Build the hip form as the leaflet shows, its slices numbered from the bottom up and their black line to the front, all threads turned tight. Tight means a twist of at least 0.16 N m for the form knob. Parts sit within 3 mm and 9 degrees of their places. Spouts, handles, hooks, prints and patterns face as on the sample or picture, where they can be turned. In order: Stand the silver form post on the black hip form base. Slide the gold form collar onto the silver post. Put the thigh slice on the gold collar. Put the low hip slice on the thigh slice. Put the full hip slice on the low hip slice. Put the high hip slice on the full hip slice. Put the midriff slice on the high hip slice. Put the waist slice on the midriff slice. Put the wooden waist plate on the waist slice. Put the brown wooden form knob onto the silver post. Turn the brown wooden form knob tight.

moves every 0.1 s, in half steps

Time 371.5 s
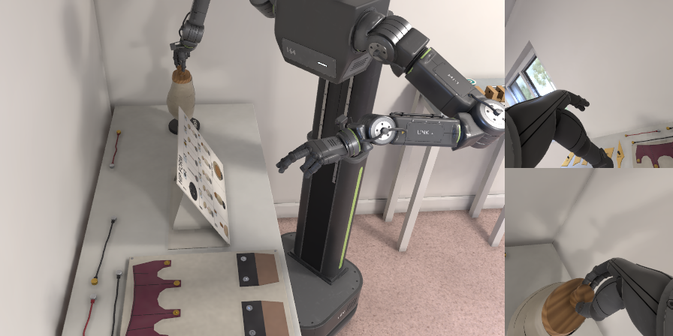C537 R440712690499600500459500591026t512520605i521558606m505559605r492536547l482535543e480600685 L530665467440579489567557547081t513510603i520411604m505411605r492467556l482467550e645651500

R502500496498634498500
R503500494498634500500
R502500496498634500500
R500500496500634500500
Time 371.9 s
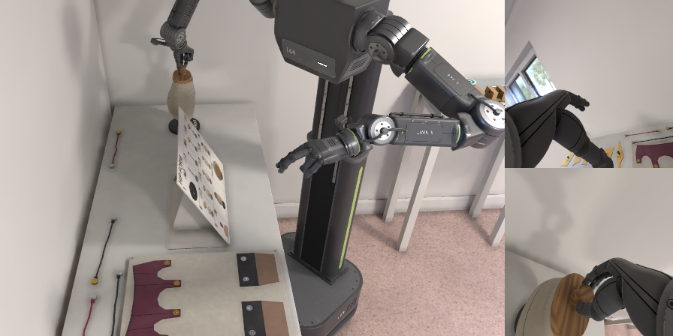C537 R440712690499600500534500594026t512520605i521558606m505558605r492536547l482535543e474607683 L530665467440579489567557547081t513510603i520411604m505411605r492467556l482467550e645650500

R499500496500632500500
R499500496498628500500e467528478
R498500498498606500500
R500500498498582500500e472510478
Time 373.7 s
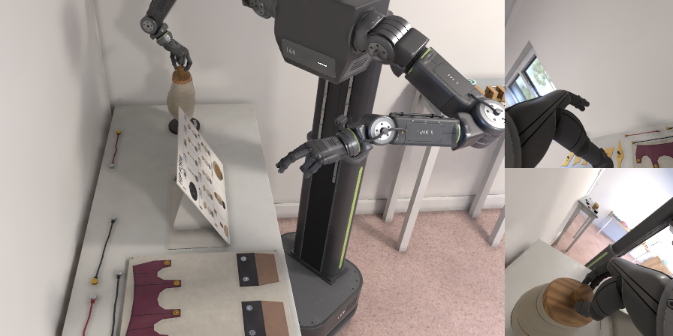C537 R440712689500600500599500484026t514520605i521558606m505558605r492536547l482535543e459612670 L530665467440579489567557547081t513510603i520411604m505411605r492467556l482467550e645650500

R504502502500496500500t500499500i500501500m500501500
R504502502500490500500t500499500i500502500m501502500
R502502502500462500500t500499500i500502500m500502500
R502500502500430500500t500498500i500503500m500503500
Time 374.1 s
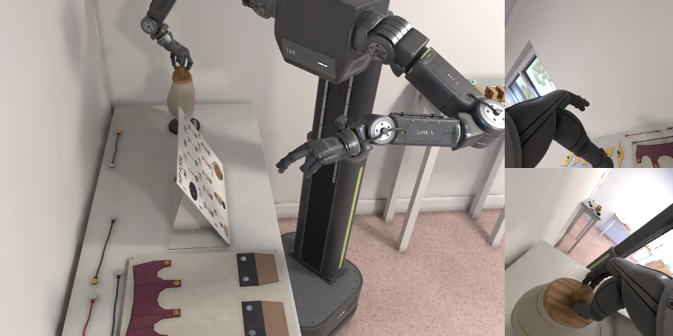C537 R440712689500600500600500492031t514517605i521560606m505561605r492536547l482535543e459611670 L530665467440579489567557547081t513510603i520411604m505411605r492467556l482467550e645650500

R502498500500400500500t500494500i500507500m500507500r500500501l500500501
R502498498500382500500t499494499i499506500m500507500r500497503l500498504e484454468
R502498498500372500500t499496499m500504500r500498505l500499503
R502498498500368500500t499499500m500501500r500499503l501498504
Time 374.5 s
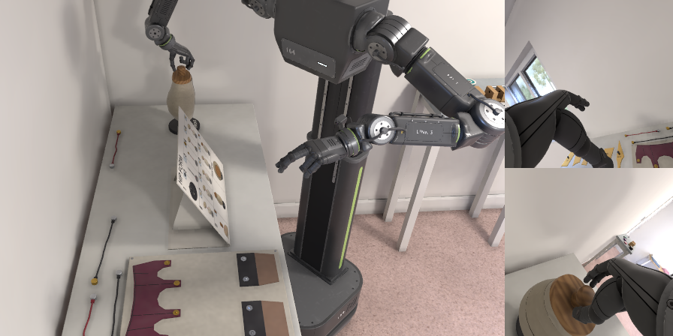C537 R440712690500600500586500551043t513511604i520566606m505567605r492534550l482534546e457605666 L530665467440579489567557547081t513510603i520411604m505411605r492467556l482467550e645650500

R502498498500368500500m500499500r500500502l500500502
R502498498500370500500t500501500i500500499r500500502
R502498498500384500500t500501500l500500501
R504498499498398498500r500500502l500500501e505478495
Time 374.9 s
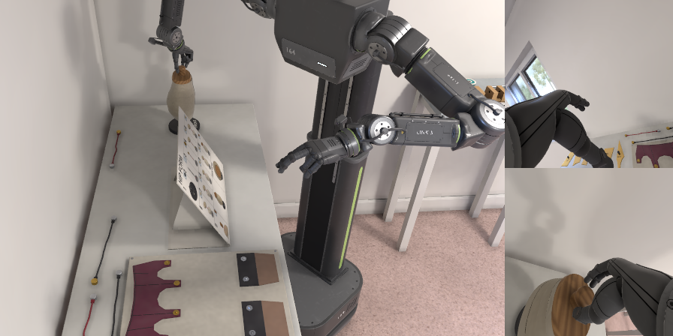C537 R440712690499600501528500596042t513512605i520566605m505567605r492534553l482534548e454597658 L530665467440579489567557547081t513510603i520411604m505411605r492467556l482467550e645650500

R504498499498408498500r500500503l501499502e533486544
R502498500498400500500e557492580
R500500500500386502500
R500502498500374502500
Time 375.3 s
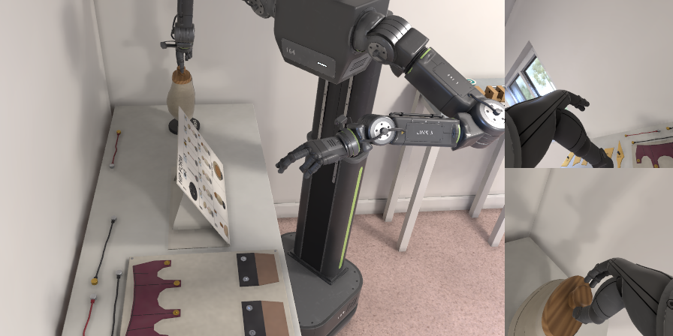C537 R440712690501600500472500596042t513512605i520567605m505566605r492534556l482533550e460595666 L530665467440579489567557547081t513510603i520411604m505411605r492467556l482467550e645650500

R500502496500368502500
R501500494500366502500
R500500496500368502500
R502500498500384500500
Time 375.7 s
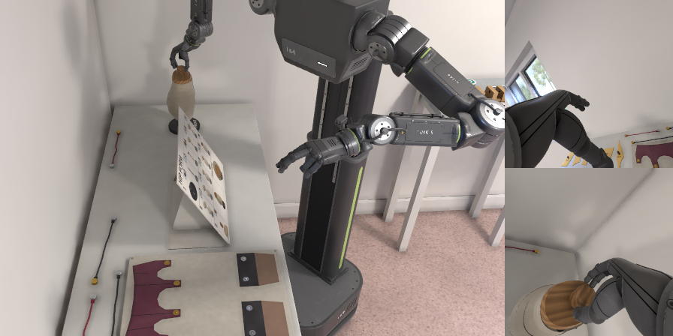C537 R439712689500600500413500550042t513512605i520567605m505566605r492534556l482533550e471595678 L530665467440579489567557547081t513510603i520411604m505411605r492467556l482467550e645650500

R506500503500402500500
R503498504500414500500
R503498504500426500500
R503498504502442500500e664574577
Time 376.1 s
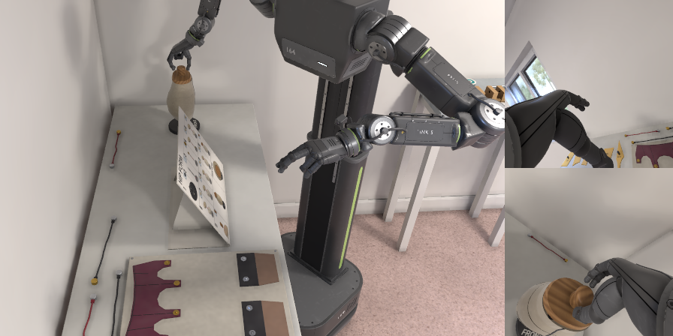C537 R439712689500600499400500504042t513512605i520567605m505566605r492534556l482533550e489599690 L530665467440579489567557547081t513510603i520411604m505411605r492467556l482467550e645650500

R503500504502456500500
R504502502502466500500
R506506499500468500500
R505506495498468500500
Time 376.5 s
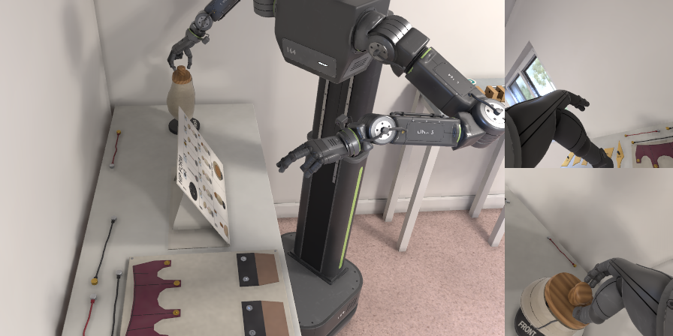C537 R440712690501600501403501476042t513512605i520567605m505566605r492534556l482533550e517619698 L531664467440579489567557547081t513510603i520411604m505411605r492467556l482467550e645650500

R499502494498468500500
R497500496498468500500
R498498498500456500500e505544495
R502500500500426500500e474534497
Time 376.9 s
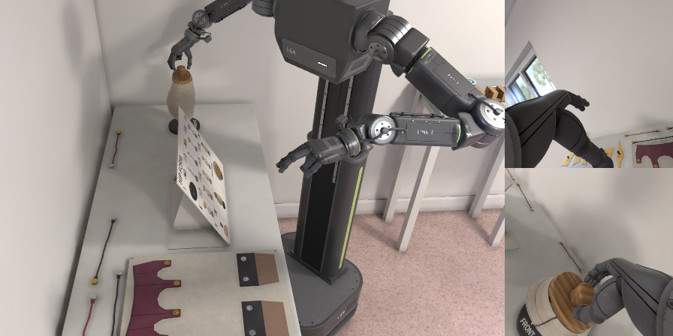C537 R440712689501600500410501457042t513512605i520567605m505566605r492534556l482533550e523630697 L530665467440579489567557547081t513510603i520411604m505411605r492467556l482467550e645650500

R500498500500398500500
R498498498498386502500
R496496498498400502500
R496496498498436502500
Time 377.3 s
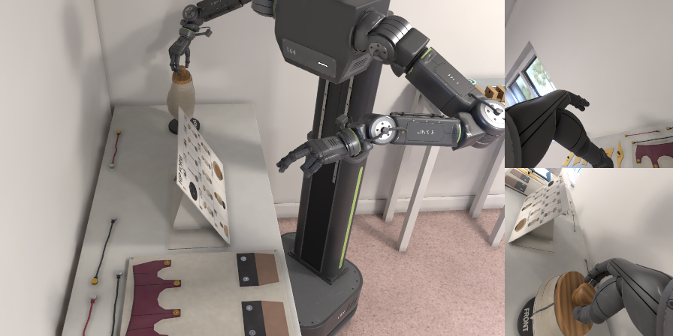C537 R440712689500600500447500415042t513512605i520567605m505566605r492534556l482533550e514636696 L530664467440579489567557547081t513510603i520411604m505411605r492467556l482467550e645650500

R498496500500468500500
hold
R504498500
hold
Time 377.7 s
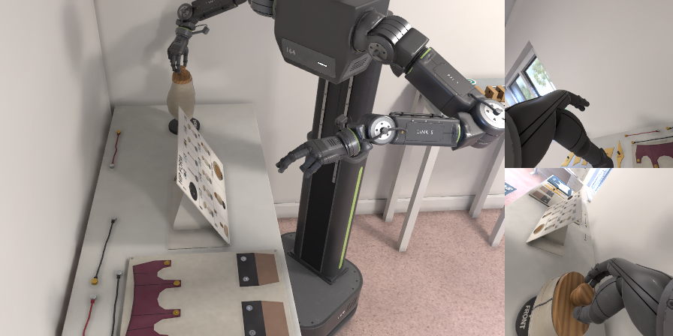C537 R440712689500600500460500408042t513512605i520567605m505566605r492534556l482533550e511636696 L530665467440579489567557547081t513510603i520411604m505411605r492467556l482467550e645650500

hold
hold
hold
Rt500505500i500496501m500495500
hold
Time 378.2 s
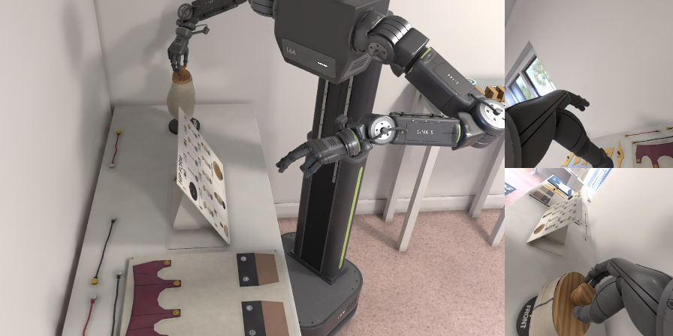C537 R440712689500600500460500408038t513514605i520565605m505564605r492534556l482533550e511636696 L530665467440579489567557547081t513510603i520411604m505411605r492467556l482467550e645650500

Rt500505500i500495500m500495500
Rt500504500i500494500m500495500
Rt500504500i500494500m500499500
Rt500504500i500495500
Rt500505499i499498499m500497499
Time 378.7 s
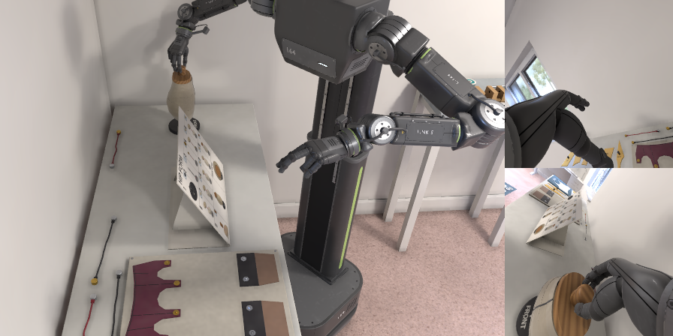C537 R440712689500600500460500408028t513519605i520560605m505560605r492534555l482533550e511636696 L530665467440579489567557547081t513510603i520411604m505411605r492467556l482467550e645650500

Rt501512497i499494498m500492498r500500498l500500499
Rt501516496i499492498m500491497l500500498
Rr500500497
R500500500500522500500t501515496i499491498m500491497l501500498
R500500500500554500500r500500498l501500498
R500500500500590500500r500500498
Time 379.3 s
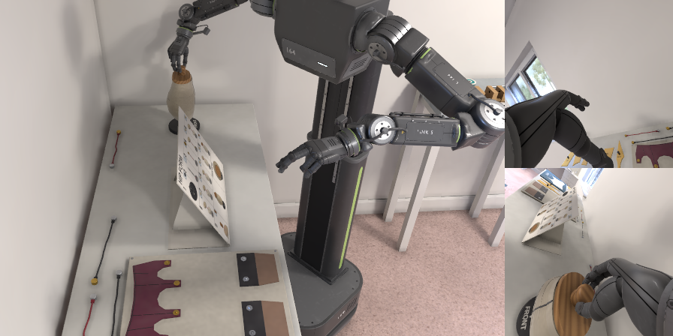C537 R440712689501600500450501413027t513520604i520559605m506560605r492533552l483533547e513635696 L530665467440579489567557547081t513510603i520411604m505411605r492467556l482467550e645650500

R502500500502614500500t502518495m499490497r500500498l500500498e537420513
R502500500502626500500t502520494i498490498m499489497r500500498l500500498
R500498498500628502500t503522493i498489497m499488496r500500498
R499498496498628504500r500500498l500501498e361334470
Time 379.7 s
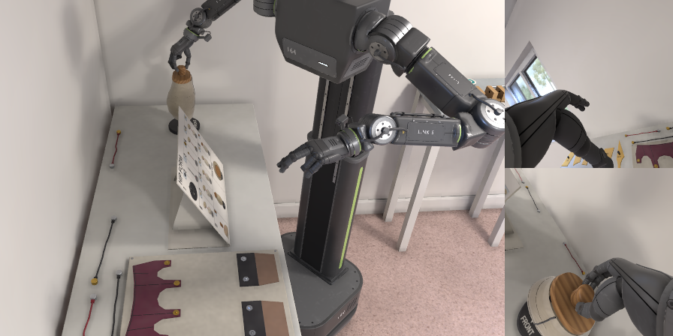C537 R440712689502600501407502463026t512520604i520558605m505559605r492533550l483533545e514618698 L531664467440579489567557547081t513510603i520411604m505411605r492467556l482467550e645650500

R499500496498630504500
R504504500500634500500r499501498
R510506503502636498500
R512506503502636498500
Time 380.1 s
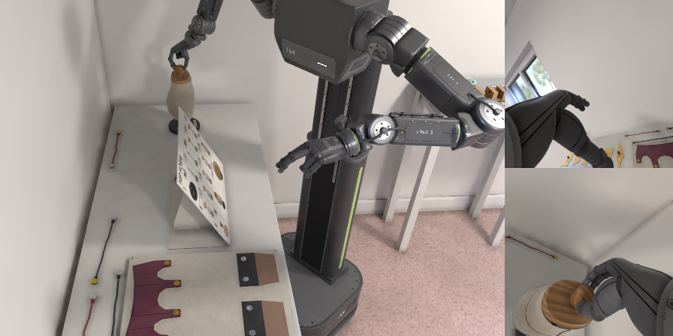C537 R439711689499600498407500537026t513520604i520558605m504559605r492534548l482534543e488599689 L530665467440579489567557547081t513510603i520411604m505411605r492467556l482467550e645651500

R512504503502634498500
R510504501502634496500
R506502501500634496500e463532487
R504502499500634498500
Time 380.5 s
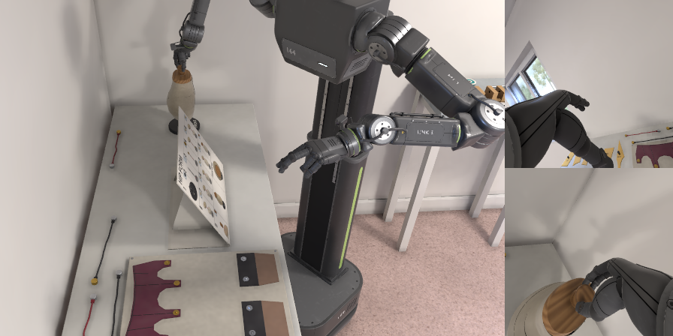C537 R440712690499600500459500591026t513520604i520558605m504559605r491534548l482534543e478601685 L530665467440579489567557547081t513510603i520411604m505411605r492467556l482467550e645650500

R502500496498634498500
R501502494498634500500
R500502496498634500500
R499502496500634500500
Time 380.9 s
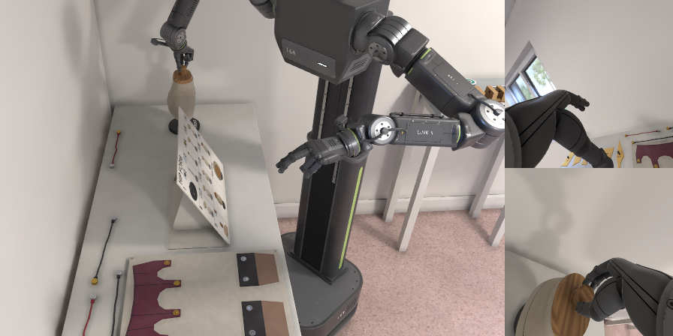C537 R440712690500600500534500594026t513520604i520558605m504559605r491534548l482534543e474608683 L530665467440579489567557547081t513510603i520411604m505411605r492467556l482467550e645650500

R499500496500634500500r500501499l500501499
R499500496498620500500e467526478
R496500498498594502500
R498500500498570502500e472506478
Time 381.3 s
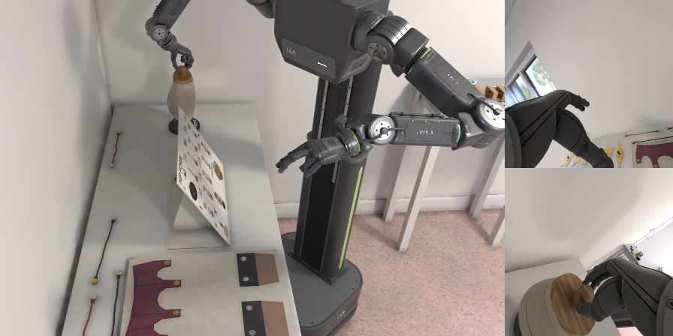C537 R440712689500600500587500550026t513520604i520558605m504559605r492535547l482535543e469612680 L530665467440579489567557547081t513510603i520411604m505411605r492467556l482467550e645650500

R500500500500558502500e469494472
R500500500500554500500e468492468
R500500500500558500500e463492461
R500500500500566500500e461498459
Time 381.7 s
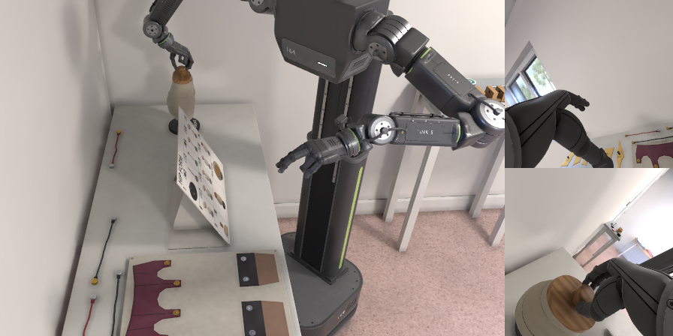C537 R440712689500600500598500519026t513520604i520558605m504559605r492535547l482535542e464612675 L530665467440579489567557547081t513510603i520411604m505411605r492467556l482467550e645650500

R502500500500572500500e465500459
R502500500500556502500
R502500500500534502500
hold
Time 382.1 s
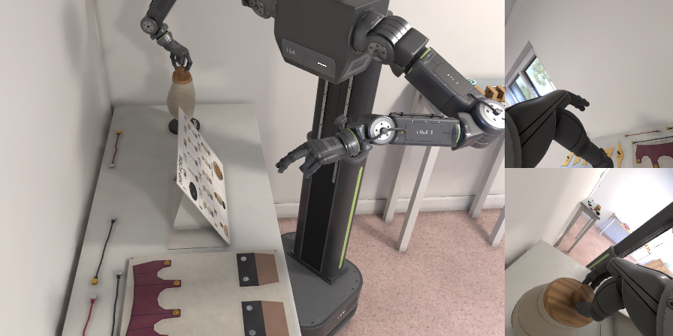C537 R440712689500600500599500486026t513520604i520558605m504559605r492535547l482535542e459612670 L530665467440579489567557547081t513510603i520411604m505411605r492467556l482467550e645650500

hold
R502500502500500500500
hold
R502500500
Rt502521494m501490497r500501500
Rt501510498i499495499m501495499
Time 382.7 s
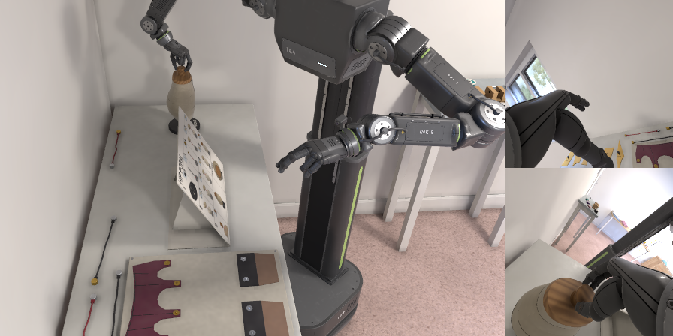C537 R440712689500600500599500484026t513520604i520558605m505559605r492535547l482535542e459612670 L530665467440579489567557547081t513510603i520411604m505411605r492467556l482467550e645650500

R502502500500498500500t500499500i500501500m499500500r500499500
R502502500500496500500m499501500r500499500
Rt500499500i500502500m499502500
R502502500500476500500t500499500i500502500m500502500
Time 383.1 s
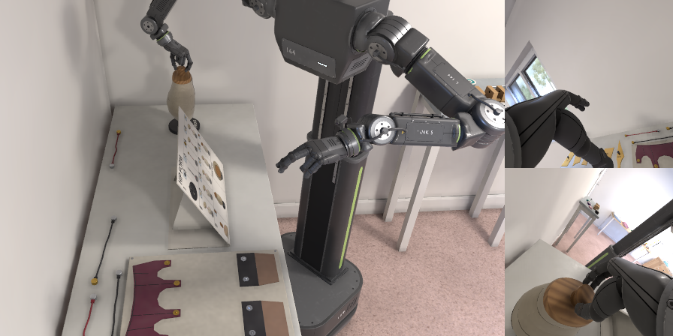C537 R440712689500600500599500486030t513518605i520560605m504561605r492534547l482535542e459612670 L530665467440579489567557547081t513510603i520411604m505411605r492467556l482467550e645650500

R502500500500444500500t500497500i500503500m500503500
R502500500500410500500t500493500i500506500m501506500r500500503l500500502
R502498500500386500500t500494500i500505500r500499503l500499502e486454470
R502498498500374500500t500497500m501502500r500499506l501498505
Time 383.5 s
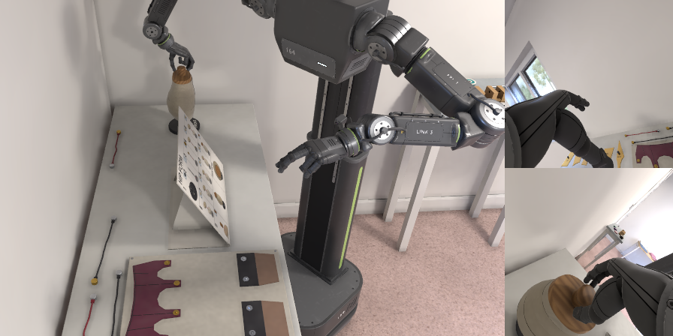C537 R440713690500600500593500536042t513512605i520566605m505567605r492534550l482534544e458608668 L530665467440579489567557547081t513510603i520411604m505411605r492467556l482467550e645650500

R502496498500368500500l500499503
R502498498500368500500
R502498498500368500500r500500502l500500501
R502498498500378500500l500500501
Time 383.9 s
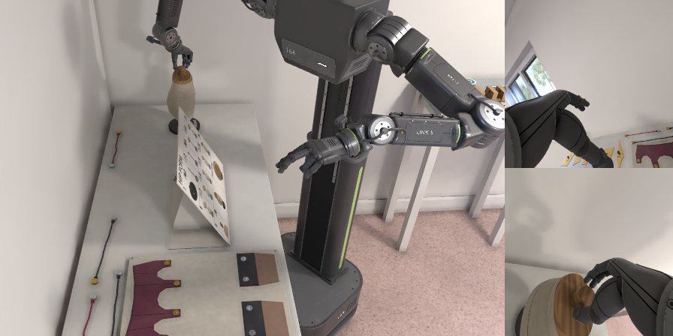C537 R440712690500600501543499590041t513512605i520566605m505566605r492533554l482533547e455600661 L530665467440579489567557547081t513510603i520411604m505411605r492467556l482467550e645650500

R504498497498392500500r500500502e492474471
R504498499498406498500l500500501e521482525
R504498500498404498500l501499502e548486566
R502500500498392500500e564494587
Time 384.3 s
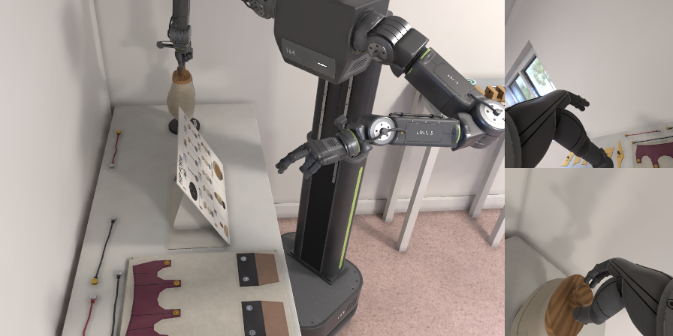C537 R440712690501600500486500599041t513512605i520566605m505566605r492533555l482533549e457596662 L530665467440579489567557547081t513510603i520411604m505411605r492467556l482467550e645650500

R500502498498378502500l500500501
R500502496500370502500l500500501
R499500496500366502500
R500500496500366502500
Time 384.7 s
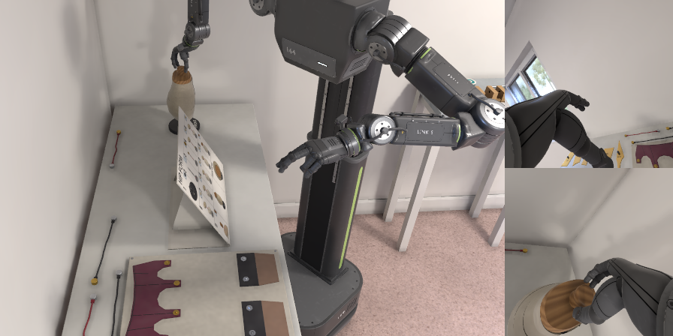C537 R440712689501600500423501564041t513512605i520566605m505566605r492533555l482533550e467595673 L530665467440579489567557547081t513510603i520411604m505411605r492467556l482467550e645650500

R502500498500376502500
R506500501500394500500
R505500505500412500500
R503498504500422500500
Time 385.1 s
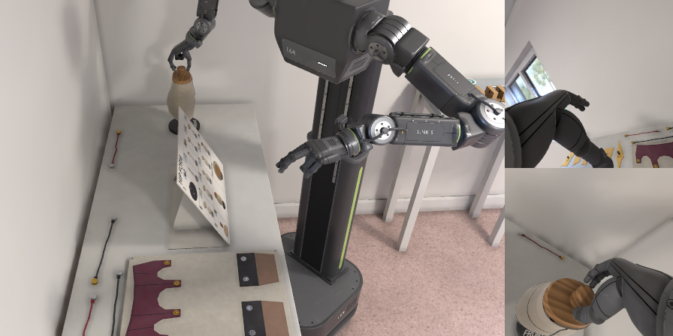C537 R440712689501600499400501509041t513512605i520566605m505566605r492533555l482533550e481597685 L530665467440579489567557547081t513510603i520411604m505411605r492467556l482467550e645650500

R502498502500438500500
R500496504502452502500
R502502502502462500500
R504504500502468500500
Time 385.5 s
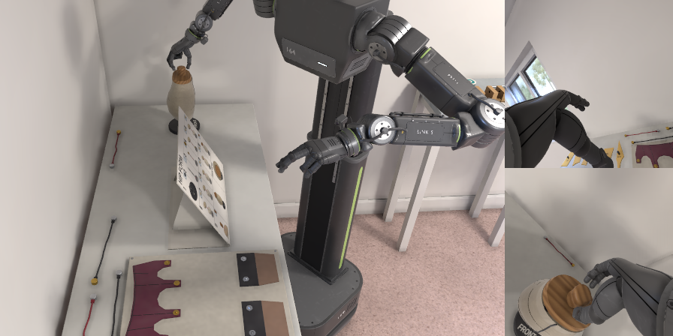C537 R439711690500600501402500483041t513512605i520566605m505566605r492533555l482533550e507609697 L530665467440579489567557547081t513510603i520411604m505411605r492467556l482467550e645650500

R506506497500468500500
R503502494498468500500
R499500494498466500500
R499500496498466500500
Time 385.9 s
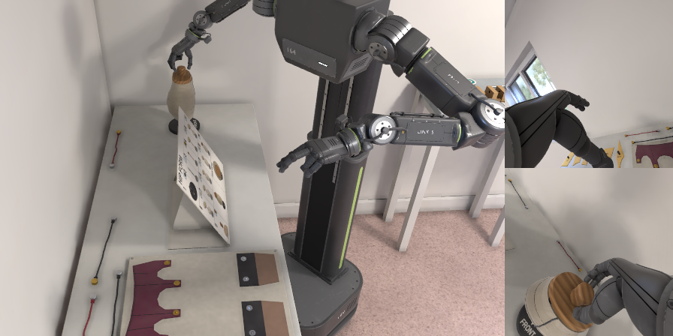C537 R440712689501600501406501465041t513512605i520566605m505566605r492533555l482533550e522627698 L531664467440579489567557547081t513510603i520411604m505411605r492467556l482467550e645650500

R498500498500444500500e497548494
R500500500500414500500e464536496
R498498500500392500500
R498496500498388502500
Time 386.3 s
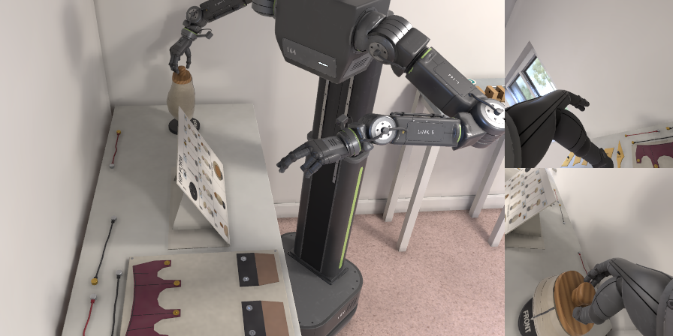C537 R440713689501600501434501425041t513512605i520566605m505566605r492533555l482533550e519634697 L531664467440579489567557547081t513510603i520411604m505411605r492467556l482467550e645650500

R496496498498414502500
R498496498498448502500
R500498498500478500500
hold
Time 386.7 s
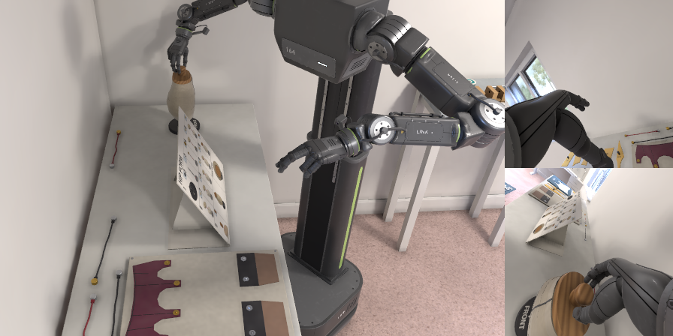C537 R440712689500600500460500408041t513512605i520566605m505566605r492533555l482533550e511636696 L530665467440579489567557547081t513510603i520411604m505411605r492467556l482467550e645650500

hold
hold
hold
Rt500505500i500495500m500495500
hold
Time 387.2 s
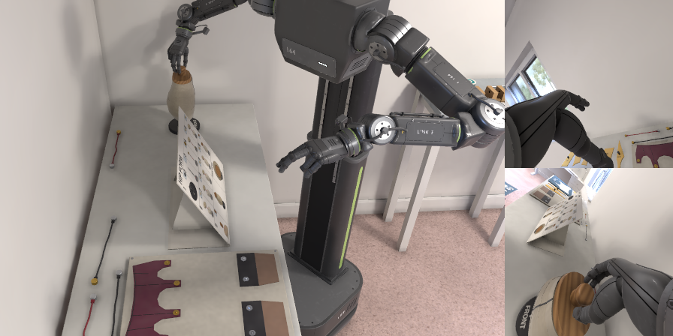C537 R440712689500600500460500408040t513513605i520565605m505565605r492533555l482533550e511636696 L530665467440579489567557547081t513510603i520411604m505411605r492467556l482467550e645650500

Rt500505500i500495500m500495500
Rt500505500i500495500m500495500
Rt500504500i500495500m500495500
Rt500500499i499500500m500499500
Rt501508498i499497499m500497498r500501499l500500499
Rt501517496i499493498m500493497r500500498l500500498
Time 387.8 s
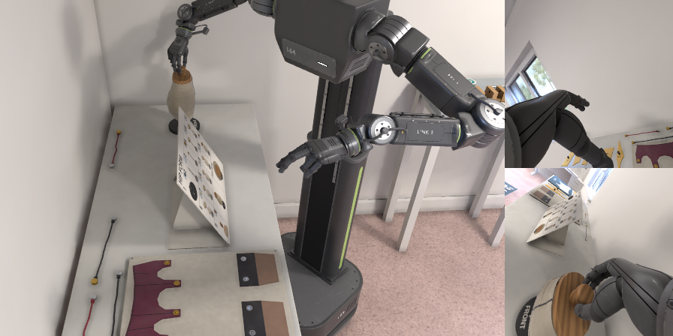C537 R440712689500600500460500408029t513518604i520560605m505559605r492534555l482533550e511636696 L530665467440579489567557547081t513510603i520411604m505411605r492467556l482467550e645650500

Rt502523494i499489497m500489496r500500497l501500498
Rt502521494l501500498
R502500500500518500500t502521494i498488497m500489496r500500498l501501498
R502500500500552500500r500500498
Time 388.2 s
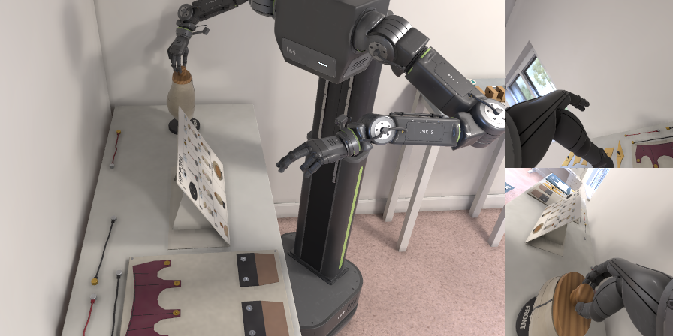C537 R440712689500600500456500410027t512520604i520559605m505559605r492533552l483533547e511636696 L530665467440579489567557547081t513510603i520411604m505411605r492467556l482467550e645650500

R502500500500586500500r500500498l500500498
R502500500500612500500r500500498l500500498e547428512
R502500500500624500500
R498498500500626502500r500500498l500500498
